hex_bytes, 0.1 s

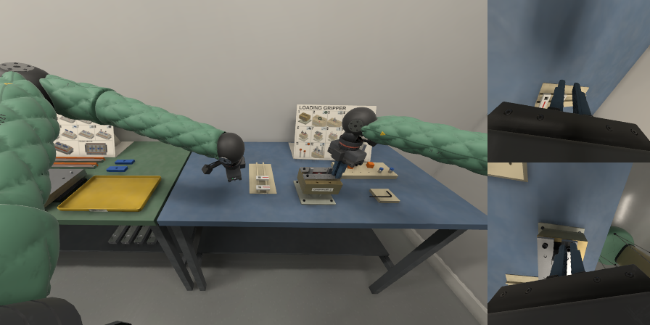R 359 401 485, 1 100 0, 34 -1 -94, 8. L -41 415 502, 0 87 50, -19 -49 85, 15. Base. Camera 530, 0 58 81, 100 0 0

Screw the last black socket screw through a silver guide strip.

8018008007FB7F3A8EFFF800800800800800800DBF800800800
